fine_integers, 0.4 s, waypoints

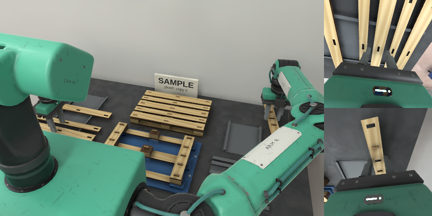R 769 -445 46, -1 0 -100, 16 -99 0, 35. L 494 343 42, 0 0 -100, -100 2 0, 45. Base. Camera -162 -291 731, 76 24 -60, 30 -96 -1
76873,-44526,4570,31309,2501,-101,3481,49379,34298,4209,-22015,22410,-67,4481,0,0,0

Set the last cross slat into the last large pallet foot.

73487,-39832,9267,31310,2499,-97,0,49373,34315,4209,-22016,22409,-74,4481,21,-29,1
